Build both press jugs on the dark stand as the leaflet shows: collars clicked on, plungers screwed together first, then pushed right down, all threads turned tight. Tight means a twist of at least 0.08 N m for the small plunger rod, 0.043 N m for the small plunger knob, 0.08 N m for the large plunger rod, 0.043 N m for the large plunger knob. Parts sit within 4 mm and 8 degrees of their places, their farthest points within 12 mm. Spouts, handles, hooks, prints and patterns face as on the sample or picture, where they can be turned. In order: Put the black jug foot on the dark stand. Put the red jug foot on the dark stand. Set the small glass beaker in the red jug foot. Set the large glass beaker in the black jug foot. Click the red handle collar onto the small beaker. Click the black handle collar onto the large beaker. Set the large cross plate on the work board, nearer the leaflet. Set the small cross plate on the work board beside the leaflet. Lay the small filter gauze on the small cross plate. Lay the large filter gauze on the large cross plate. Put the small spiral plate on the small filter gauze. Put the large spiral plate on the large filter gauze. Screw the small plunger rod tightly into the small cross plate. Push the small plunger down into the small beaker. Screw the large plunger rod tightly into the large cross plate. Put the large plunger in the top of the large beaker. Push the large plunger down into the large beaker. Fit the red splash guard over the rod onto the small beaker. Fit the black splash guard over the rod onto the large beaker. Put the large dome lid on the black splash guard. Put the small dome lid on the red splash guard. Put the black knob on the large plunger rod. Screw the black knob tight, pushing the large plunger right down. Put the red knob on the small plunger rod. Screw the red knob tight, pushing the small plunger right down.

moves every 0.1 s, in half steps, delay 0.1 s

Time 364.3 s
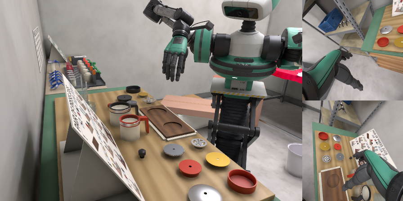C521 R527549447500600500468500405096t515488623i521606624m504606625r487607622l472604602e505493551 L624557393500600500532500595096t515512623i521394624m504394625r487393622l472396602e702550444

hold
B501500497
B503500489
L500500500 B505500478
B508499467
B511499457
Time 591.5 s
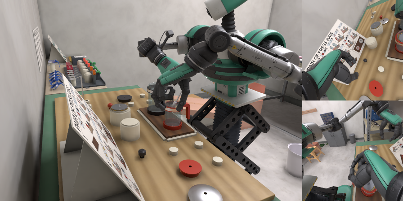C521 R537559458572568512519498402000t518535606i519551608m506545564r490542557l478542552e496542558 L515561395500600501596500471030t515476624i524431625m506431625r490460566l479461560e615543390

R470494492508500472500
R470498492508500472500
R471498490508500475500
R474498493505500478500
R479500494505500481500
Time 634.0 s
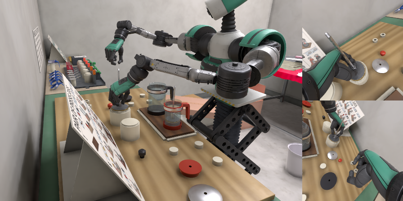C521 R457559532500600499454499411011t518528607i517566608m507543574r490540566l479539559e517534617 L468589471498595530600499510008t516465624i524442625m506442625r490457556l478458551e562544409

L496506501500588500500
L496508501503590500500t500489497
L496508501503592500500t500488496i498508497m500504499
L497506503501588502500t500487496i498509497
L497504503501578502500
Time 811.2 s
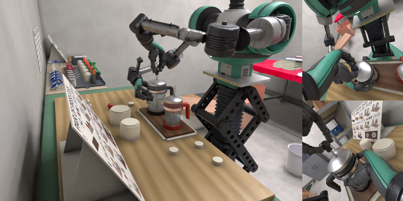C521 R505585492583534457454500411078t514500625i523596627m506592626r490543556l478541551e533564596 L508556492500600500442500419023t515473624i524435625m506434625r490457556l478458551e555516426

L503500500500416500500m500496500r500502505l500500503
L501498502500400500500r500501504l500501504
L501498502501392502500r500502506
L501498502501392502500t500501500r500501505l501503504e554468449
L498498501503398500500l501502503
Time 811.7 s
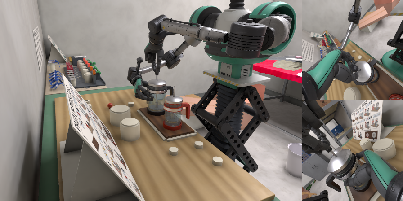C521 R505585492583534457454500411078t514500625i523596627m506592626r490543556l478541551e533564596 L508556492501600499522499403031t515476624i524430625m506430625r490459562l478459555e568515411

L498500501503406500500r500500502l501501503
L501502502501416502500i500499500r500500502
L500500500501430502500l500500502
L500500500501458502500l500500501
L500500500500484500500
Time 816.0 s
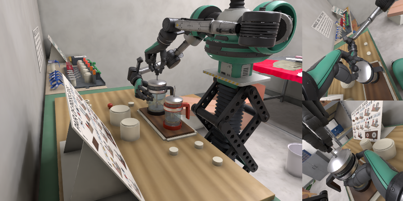C521 R505585492583534457454500411079t515500625i524596627m506591626r490543556l478541551e533563596 L508557492501600500567500426032t515477624i524430625m507430625r490459564l478460558e574507406

L500500500500468500500r500501501
hold
Ll500500501
hold
hold
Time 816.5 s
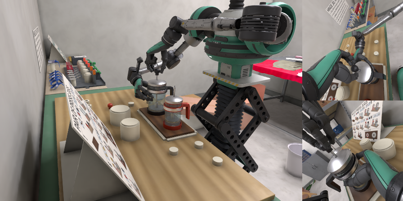C521 R505585492583534457454500411079t515500625i524596627m506591626r490543556l478541551e533564596 L508557492500600501585500447032t515477624i524430625m507430625r490460566l478461559e574504406

hold
hold
L501502502
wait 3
Lt500496500i500503500m500504500
L500498500500502500500t500495500i500504500
L500498500500508500500m500505500
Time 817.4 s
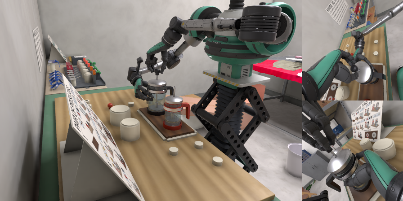C521 R505585492583534457454500411079t515500625i524596627m506591626r490543556l478541551e533564596 L508557493500600501585500447028t515475624i524431625m507432625r490460566l478460560e574504406

L500498500500518500500t500496500i500504500m500504500
L500500500500536500500t500500499i500499500m499500500
L500498500500556500500t501489497i499504499m499504498r500500499l501500499
L500498500500574500500t502475491i498510497m499510495r500500497l501500497
L500498500500586500500t503466486i498516495m500516493
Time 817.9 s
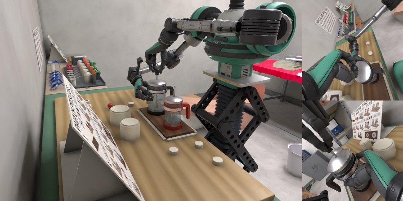C521 R505585492583534457454500411079t515500625i524596627m506591626r490543556l478541551e533564596 L509557493501600500563500422020t516470624i524435625m506435625r490460565l479460559e574506406

L500498500500594500500t502465483i498517494m500518492r500500497l501500497
L500500500500602500500t499467484m500516492r500500497l501500498e454528541
L500500500500608500500t495471486i497516494m499513494l500500498
L500500500500610500500t492475489i498514495m500510495r500500497l500500498
L502500499500600500500t490479492i499511497m500508497l500500498e444504570
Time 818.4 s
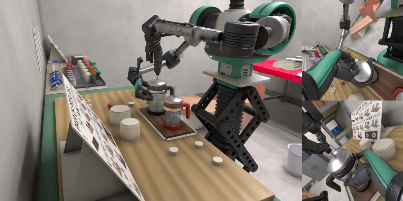C521 R505585492583534456453500412079t515500625i524596627m506591626r490543556l478541551e533564596 L508557492501600500478500402015t524466623i523435625m505439624r490460561l479460555e564514414

L502500499500582500500t488483493i499510497m501506497r500499497l500499498
L500498500498554501500t489486495m500506498l500499498
L500500500498524501500t488488496i499508498m501505498r500499498l500499498
Lt492489496i499507498r500499498
Lt494487495m501508497l500499499
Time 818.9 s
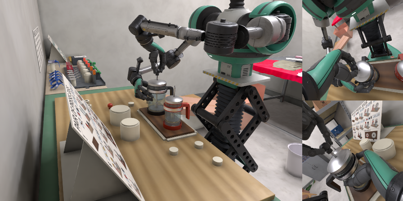C521 R505585493583534456453500411079t515500625i524596627m506591626r490543556l478541551e533563596 L508558492500600500433500425018t516469624i524436625m506436625r490459557l478459552e555515427

L502498499t496486495r500499499
Lt496484494i499507498m500509496r500498499
Lt497488496i499505498m500507497r500499500
Lt499497499i500501499m500502499r500501500
L500498500500498500500t500501500i500499500m500499500
L500498500500492500500t500501500i500499500m500499500
L501498502500482500500t499502500i500498500m500498500
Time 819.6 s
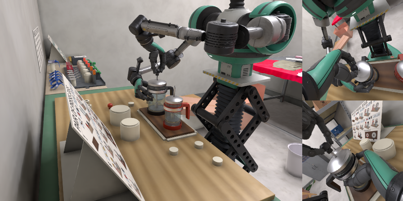C521 R505585492583534456454500411079t515500625i524596627m506591626r490543556l478541551e533563596 L508558492500600500435500424021t516470624i524435624m506434625r490459556l478458551e555515427

L501498502500462500500t499502500i500497500m500498500
L501500502500442500500t499503500i500497500m500497500e531494453
L500500500500418500500t500503500r500500501l500501501
L502500499500400500500t500504500m500498500r500501502
L501498502501392502500i500499500r500501505l501502505
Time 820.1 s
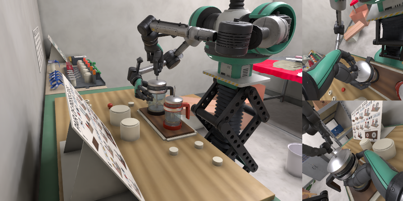C521 R505585492583534457454500411079t515500625i524596627m506591626r490543556l478541551e533564596 L508558492501600499481499402028t515474624i524432624m506431625r490459557l478459552e561514417

L501498502501392502500t500502501i500499501l501501504e556464448
L500498503503400500500i500499501
L500500503503408500500r499499504l500500502
L500500503501418502500r500500504
L500500500500428500500r500500504l500500502
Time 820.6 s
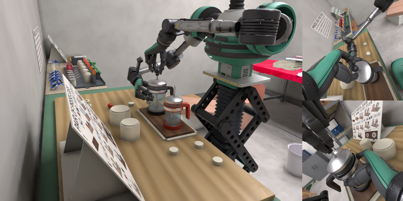C521 R505585492583534457454500411079t515500625i524596627m506591626r490543556l478541551e533564596 L508558493501600500566500425031t515476625i524430625m506430625r490459563l478460556e574506406

L500500500500450500500l500500502
L500500500501478502500
Rt503550492i500488501
Ll501500501
Lt500498500i500501500m500501500l501501501
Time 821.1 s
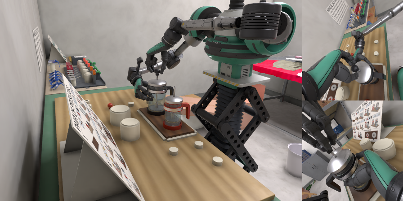C521 R505585492583534457454500411079t515500625i523596627m506591626r490543556l478541551e533564596 L508558492500600501585501447031t515476625i524430625m506430625r490460566l478460559e574503406

Lt500494500i500505500m500504500
Li500505500
L500500500499506498500t500495500i500505500m500504500
L500500500500514500500t500498499i500501500m500501500e501494502
L500498500500530500500t501488496i499505498m500504498r500500499l500499499
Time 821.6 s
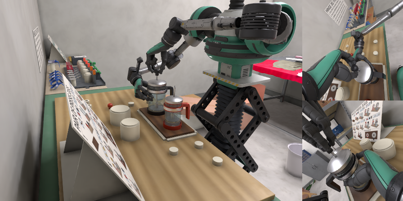C521 R505585492583534457454500411079t515500625i523596627m506591626r490543556l478541551e533564596 L508558493500600500583500444022t515472625i524435626m506434625r490460566l479461560e574503406

L500498500500550500500t502478493i498509497m500508497r500500497l500500497
L501500502500570500500t502477492i498510496m500508496
L501498502500582500500t502474490i498513496m499510496r500500497l501500497
L501498502500592500500t500475490r500500497l501499497
L500498500500602500500t497475490i499515495r500500497
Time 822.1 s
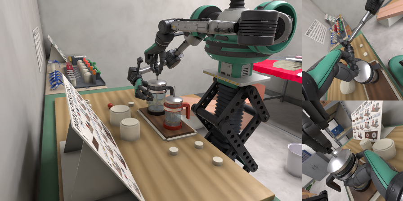C521 R505585492583534456454500411079t515500625i523596627m506591626r490543556l478541551e533563596 L508558492501600500540500408017t520468624i523435625m506438623r490460562l479461556e573507407

L500500500500608500500t495476491m500507498r500500497l500500498
L500500500500610500500t493478492m501506498r500500497l500500498e437520565
L500500500500604500500t492480493i499514496m501505498l500500498
L500500500500588500500t492483494i499511497m501504498r500499498l500499498
L502498499497564500500t492485494i499510497m500504498
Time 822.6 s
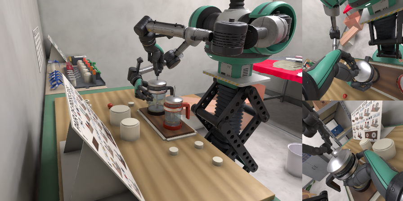C521 R505585492583534456453500411079t515500625i523596627m506591626r490543556l478541551e533564596 L508558492500600501450501413017t519468624i524435625m506437624r491460558l479460553e559514420

L502498499497532500500t493487496i499509498m500504499r499499499l500499499
Lt494488496i499508498r499499499l500499499
Lt494487496i499509498
Rt501550492 Lt495487496i498507498r500499499
Lt495489496m501504498r500499499
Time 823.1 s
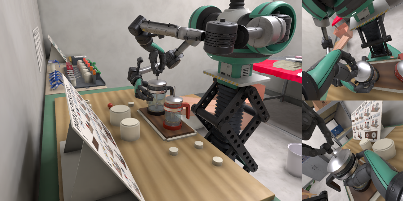C521 R505585492583534456453500412079t515500625i523596627m506591626r490543556l478541551e533564596 L508558492501600500433501425018t515469624i524436625m506436625r490458557l478459551e555515427

Lt496490496i499505498m501503498
Lt497491497r500499499
Lt497489497
Lt498483495i499509498m500507498r500499500
Lt499479493i498511497m500509497
hold
Lt499484494i498509497m500507497
Lt499493498i499504499m500503499
Lt500501500i501500500m500499500
L500498500500494500500t500501500i500499500e503492495
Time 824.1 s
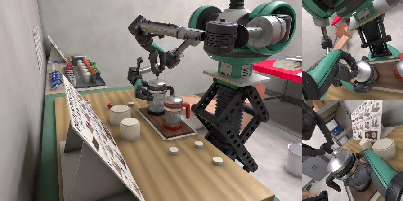C521 R505585492583534456454500411079t515500625i523596627m506591626r490543556l478541551e533564596 L508558492501600500433500425019t514469624i524436625m506436624r490457556l478458551e555515427

L500498500500486500500t500501500i500498500m500498500
L502498499500468500500t500502500i500497500m500497500
L502498499500448500500t500505500i500495500m500495500
L502498499500424500500t500505500i500496500r500500503l501502503e544494440
L501498502500404500500i499498500m500498500r500502506l500502505
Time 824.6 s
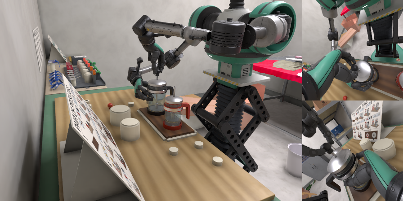C521 R505585492583534457454500411079t515500625i523596627m506591626r490543556l478541551e533563596 L508558492501600499459500409028t514474624i525431625m506431625r490457556l478459551e558514422

L501498502501394502500r500501504l500501504
L501498502501392502500m500500501r500502506l500501502e559466446
L501500502501398502500t501501500l500500502
L500498503501408502500r500502503
L500500503501416502500r500500502
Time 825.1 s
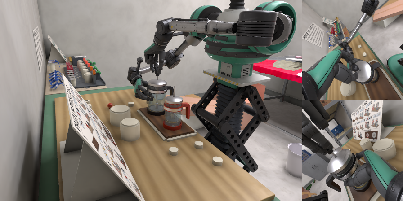C521 R505585492583534457454500411079t515500625i523596627m506591626r490543556l478541551e533563596 L508558492501600500549499413032t515476624i524430625m506429626r490460564l478461556e572507407

L500500500501424502500l501500502
L500500500503442500500
L500500500500468500500e497486503
Ll500500501
Ll500500501
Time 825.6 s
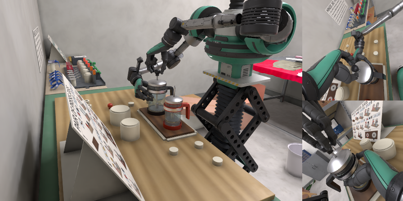C521 R505585492583534457454500411079t515500625i523596627m506591626r490543556l478541551e533564596 L508558492500600500585500447032t515477624i524430625m506429626r490460566l479461558e574500407

hold
Lt500496500i500504500m500505500
Li500505500m500506500
L500500500500504500500t500496500i500505500m500506500
L500500500500510500500t500496500i500504500
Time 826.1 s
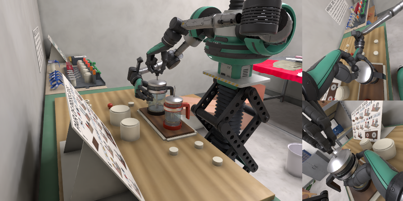C521 R505585492583534457454500411079t515500625i523596627m506591626r490543556l478541551e533564596 L508558492500600500584500447025t515474624i524434625m506434626r490460566l479461559e574500407

L500498500500522500500m500502500
L500498500500542500500m500503499
Rt500550492i501488502 L500498500500562500500t501485495i499508497m499509496r500500498l500500498
L500500500500576500500t502474490i498514495m499513494r500500497
L500500500500584500500t501478492i498512496m500510496l501500497e479554512
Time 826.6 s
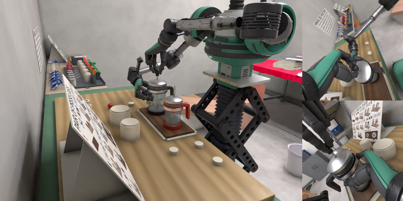C521 R505585492583534457454500411079t515500625i523596627m506591626r490543556l478541551e533564596 L508558492500600500560500420018t517471624i524436625m506439625r490460565l479461558e574503406

L500498500500594500500t498480493i498513496r500500497
L502498499500604500500t495482494i498512496m500507497r500500497l501499498
L500500500500610500500t493484495i499510497m500504498l500500498
L500500500500610500500t491487496i499509498m500502499r500500497l500500498e438516573
L500500500500596500500t490489497i500507498m500501500l500500498
